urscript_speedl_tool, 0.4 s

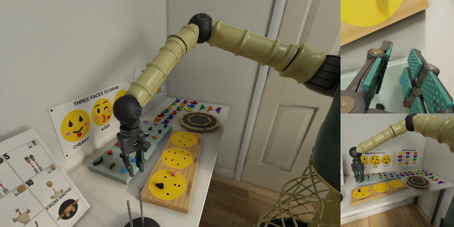R -129 436 457, 0 100 0, -82 0 -57, 26. Base. Camera 510, 0 43 90, 100 0 0

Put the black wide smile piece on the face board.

speedl(in_tool([-0.213, 0.139, 0.002, 0.00, 0.00, 1.20]), a=5)
rq_move(196)
set_base([0.000, 0.000, 0.000])
